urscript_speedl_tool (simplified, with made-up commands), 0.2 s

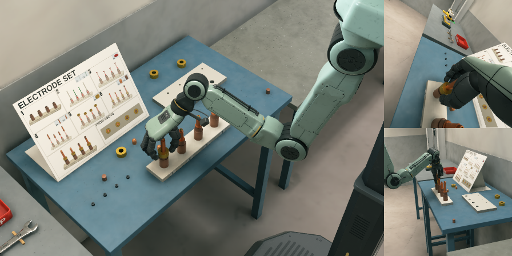R -92 1311 1098, 0 100 1, -93 0 -37, 40, tips 19 27 149, 30 85 150, 8 86 149, -14 49 79. Base. Camera 1402, 0 74 68, 100 0 0

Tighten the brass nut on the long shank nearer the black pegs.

speedl(in_tool([0.003, 0.000, -0.001, 0.00, 0.01, -1.46]), a=5)
rq_move(186)
set_thumb([0.000, 0.021, 0.000])
set_index([0.000, -0.018, 0.000])
set_middle([0.000, -0.018, 0.000])
set_ring([0.000, -0.002, 0.005])
set_base([0.000, 0.000, 0.00])
